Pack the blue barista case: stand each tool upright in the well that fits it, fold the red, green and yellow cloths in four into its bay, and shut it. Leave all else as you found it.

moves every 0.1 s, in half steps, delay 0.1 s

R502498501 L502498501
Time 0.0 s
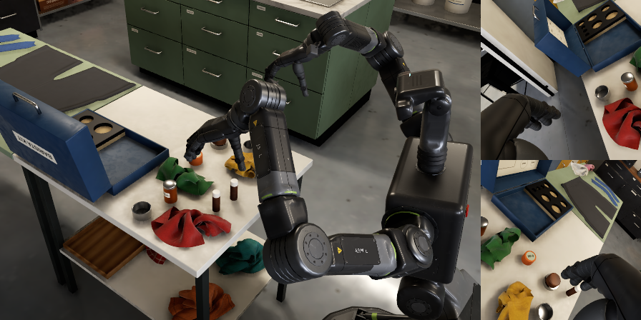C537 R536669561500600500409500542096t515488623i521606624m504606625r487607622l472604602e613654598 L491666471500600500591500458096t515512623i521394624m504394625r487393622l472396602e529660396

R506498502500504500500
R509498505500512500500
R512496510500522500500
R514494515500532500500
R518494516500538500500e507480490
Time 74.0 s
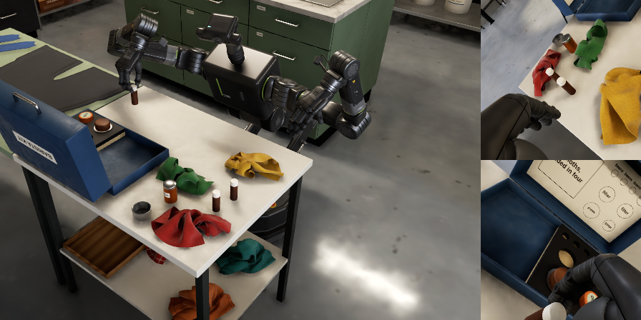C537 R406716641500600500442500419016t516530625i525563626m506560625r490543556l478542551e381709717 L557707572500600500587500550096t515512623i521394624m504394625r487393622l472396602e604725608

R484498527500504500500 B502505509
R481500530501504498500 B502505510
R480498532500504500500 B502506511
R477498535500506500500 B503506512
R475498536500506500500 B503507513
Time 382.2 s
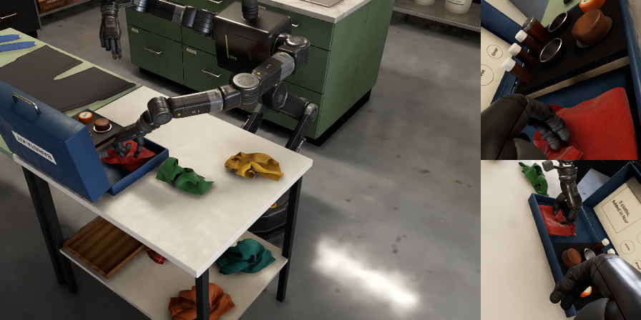C537 R385706686500600500516500401026t515526624i524567626m506568625r490540566l479539559e393686779 L410750585490599493599509487029t515475624i524430625m506432626r490460566l478460559e509702615

Lt500497500i500504500m500506499
Lt500496500i500504500m500506499
Li500504500m500505500
Lt500496500i500505500m500504500
Lt500496500i500505500m500504500
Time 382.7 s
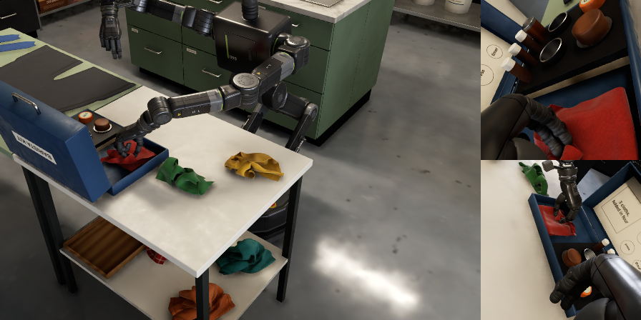C537 R385706686500600500516500401026t515526624i524567626m506568625r490540566l479539559e393686779 L410750585491599493599508487017t515470624i524437625m506441625r490460566l478460559e509702615

Lt500496500i500505500m500505500
Lt500496500i500505500m500505500
Lt500496500i500505500m500505500
Lt500495500i500505500m500505500
Lt500495500i500506500m500505500
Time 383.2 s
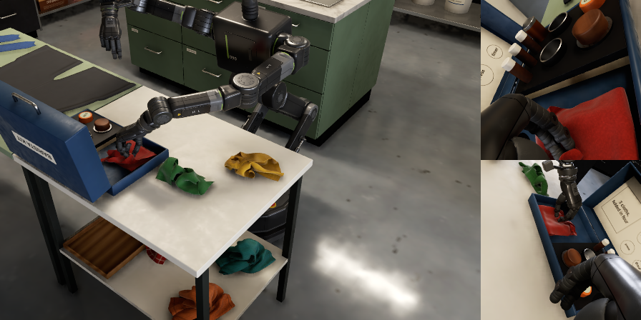C537 R385706686500600500516500401026t515526624i524567626m506568625r490540566l479539559e393686779 L410750585490599493599509487005t515465624i524444626m506447625r490460566l478460559e509702615

Lt500495500i500506500m500505500
Lt500494499i500507498
Lt500492499
Lt501491498i499503499m499505498
Lt501485496i498504499m499507496r500499498l501500498
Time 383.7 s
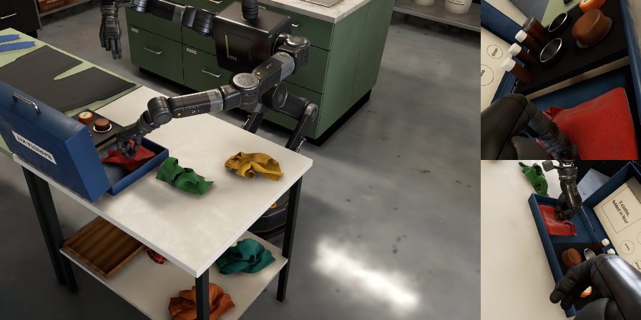C537 R385706686500600500516500401026t515526624i524567626m506568625r490540566l479539559e393686779 L410750585490599493599509487000t515464626i524453624m507451627r490460566l478460559e509702615

Lt502480493i497506498m499510494r500500497
Lt502480493r500500497l501499497
Lr500500497
Lr500500497l500500498
Lr500500497l500500498
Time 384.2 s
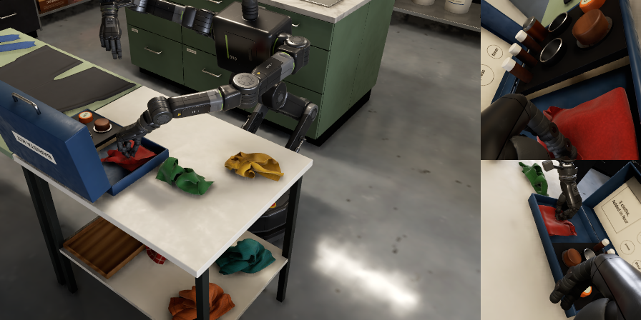C537 R385706686500600500516500401026t515526624i524567626m506568625r490540566l479539559e393686779 L410750585490599493599509487000t515463626i523453624m509450627r490460562l479460556e509702615

Lr500500497l500500498
Lr500499497l500499498
Lr500499497l500499498
L502494499l500499498
L504488495r500499498l500499498
L503480490
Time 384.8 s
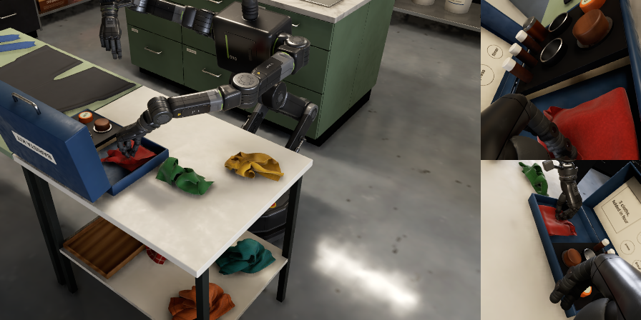C537 R385706686500600500516500401026t515526624i524567626m506568625r490540566l479539559e393686779 L410750585491599493599508487000t515463626i523453624m509450627r490459557l478458552e509702615

L503476488r500498499
L503474488
L505474489
L506476487
L504480485
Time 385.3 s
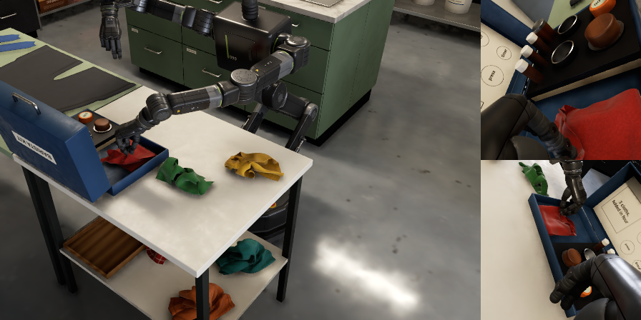C537 R385706686500600500516500401026t515526624i524567626m506568625r490540566l479539559e393686779 L410744582490599493599509487000t515463626i523453624m509450627r490457556l478458551e506699617

L504486487502500501500
L505494491
L505498497502500501500
L504498499
Le479494521
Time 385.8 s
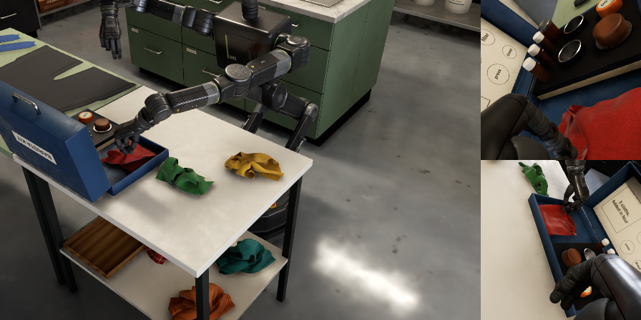C537 R385706686500600500516500401026t515526624i524567626m506568625r490540566l479539559e393686779 L410742579490599494599509487000t515463626i523453624m509450627r490457556l478458551e501697621

hold
hold
hold
hold
hold
R504494501 L505494504e509502484
